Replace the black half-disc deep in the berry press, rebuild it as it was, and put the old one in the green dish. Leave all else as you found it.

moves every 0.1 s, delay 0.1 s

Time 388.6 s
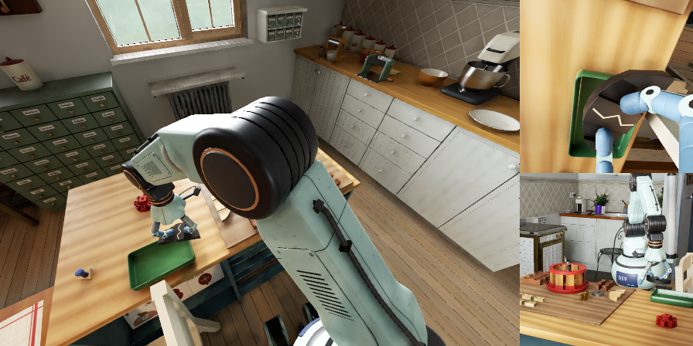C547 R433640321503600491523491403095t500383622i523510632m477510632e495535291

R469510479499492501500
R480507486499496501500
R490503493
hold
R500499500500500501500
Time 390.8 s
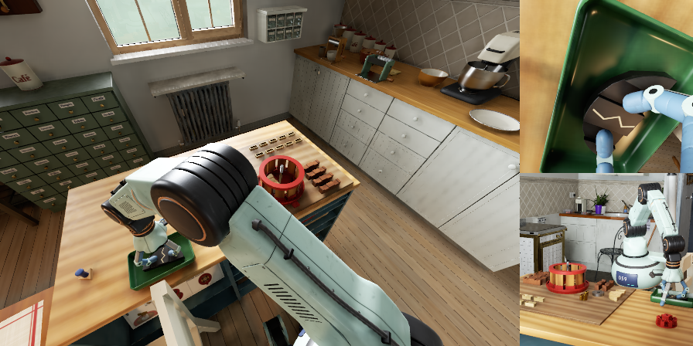C547 R421659314503599490533490406101t500381620i525513633m475513633e485547291

Ri497501501m503500501
Ri497500501
Ri497499501m502499501
Ri498498501m502498501
Ri499498501m501498501
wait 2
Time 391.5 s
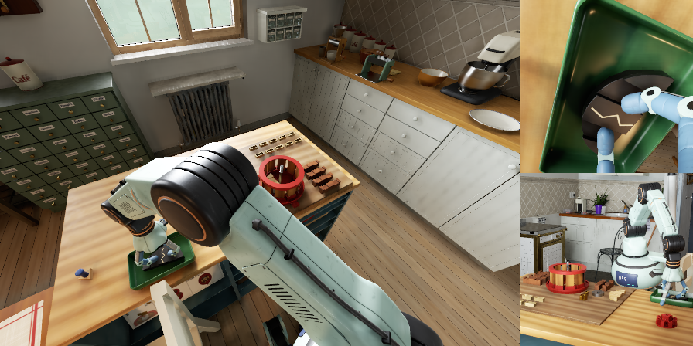C547 R421659314503599490533490406097t500381620i522512634m477512634e485546291

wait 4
Ri502501499m498501499
Ri504503502m496503502
Ri504504502m496504502
Rm497504502
Ri504504502m496504502
Ri504503502m496503502
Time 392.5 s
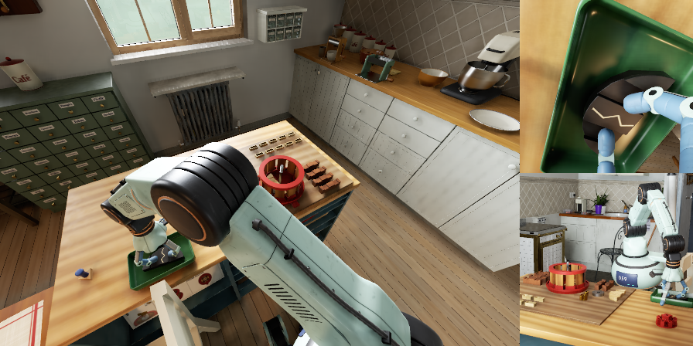C547 R421659314503599490533490406101t500381620i524514634m476515635e485546291

Ri505501502m495502502
hold
hold
R500497500
R500492500
R500485500i505503502m495502502
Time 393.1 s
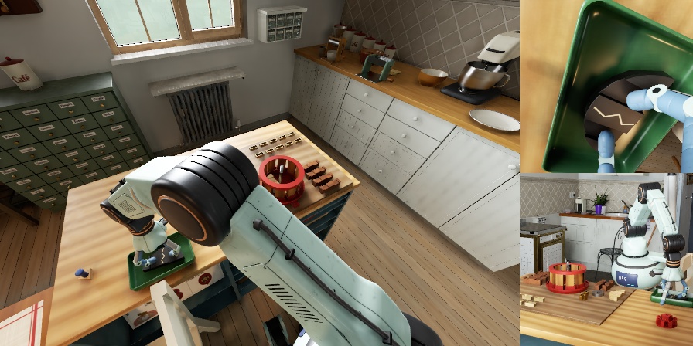C547 R421657314503599490533489406106t500381620i528515636m472516636e485546291

R500480500i503502501m497501501
R500480500i500501501m500500501
R500483500i498500501m502499501
R500490500i498499501
Rm502499501
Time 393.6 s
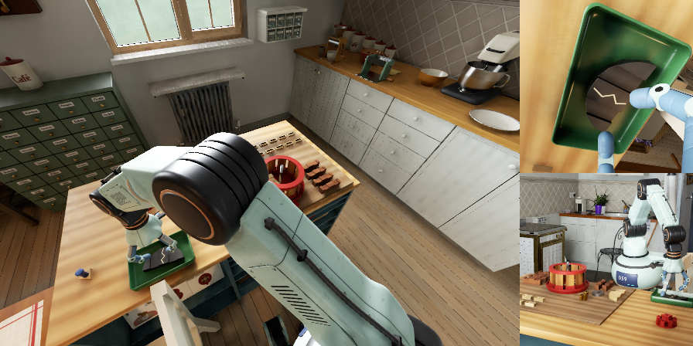C547 R421648314503599490533490406109t500381620i529517638m470517638e488541290

Ri499500501m501500501
Ri500500501
R501500502500501500500t500521518i499500494m501500494
R509499510500506500500t500549527i499500495m501500495
R519499520501512500500i499500495m501500495
R530498530501522500500t500533510
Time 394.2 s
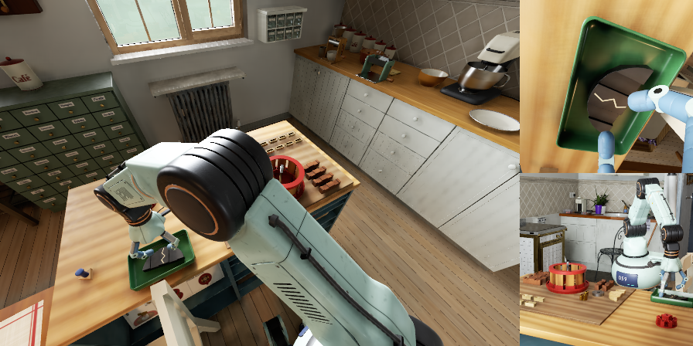C547 R425647318502600490525490404080t500420645i527516634m473516634e491540292

R538497539501533500500t500521502
R541496543501540500500t500519500
R542496544501544500500t500519500
R543497544501546500500t500515500
R542497543500545500500t500510500
